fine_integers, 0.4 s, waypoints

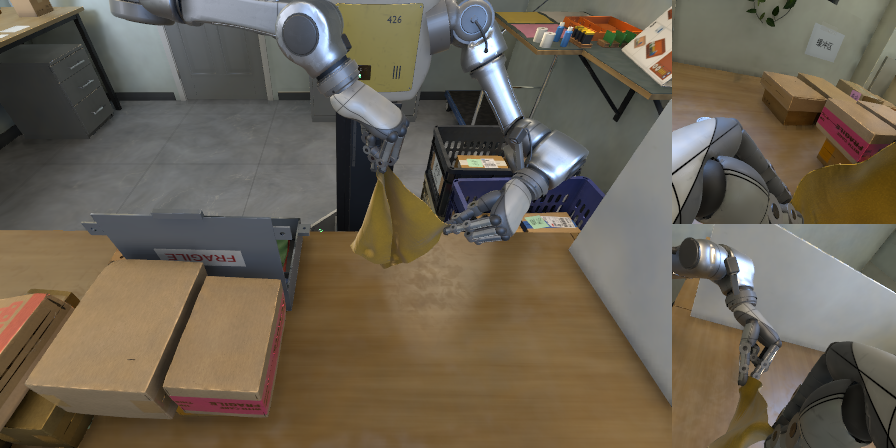R 598 -15 345, -6 4 -100, 46 89 1, 0, tips 17 44 136, 18 55 136, 7 48 68, -11 46 60. L 615 132 214, -13 -79 -59, -99 16 0, 0, tips 17 -43 136, 18 -57 136, 7 -49 67, -11 -47 60. Base. Camera 1099 -71 682, -72 -3 -69, -3 100 -1
59848,-1507,34503,-7230,-29869,-366,0,1726,4391,13611,1794,5531,13561,662,4820,6799,-1087,4641,5985,61548,13229,21450,15048,-17650,7544,0,1719,-4329,13580,1763,-5724,13613,690,-4858,6738,-1076,-4680,6023,0,0,0

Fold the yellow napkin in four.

59651,-1491,33430,-10421,-28442,-848,0,2001,7049,12635,2181,3267,12598,662,4822,6791,-1088,4644,5978,61431,15485,22880,15833,-18643,6606,0,1928,-6282,12878,2063,-3927,12924,690,-4859,6727,-1075,-4686,6022,-4,12,4
